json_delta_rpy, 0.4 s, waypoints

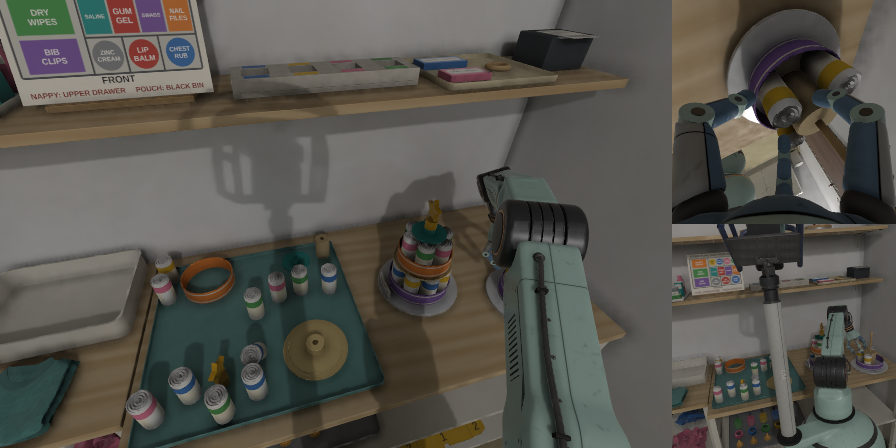R 426 -500 103, -36 -29 -89, -69 -56 46, 72, tips 0 -44 146, 38 22 146, -38 22 146. Base. Camera 52 178 729, 72 -29 -63, -37 -93 0

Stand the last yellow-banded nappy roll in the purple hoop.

{"arm": {"position": {"x": 8.2, "y": 2.8, "z": 67.4}, "rotation": {"roll": 0.2, "pitch": 0.4, "yaw": 2.7}, "thumb": {"thumb_x": 0.0, "thumb_y": -0.3, "thumb_z": -0.1}, "index": {"index_x": 0.3, "index_y": 0.0, "index_z": 0.0}, "middle": {"middle_x": -0.5, "middle_y": 0.6, "middle_z": -0.1}}}
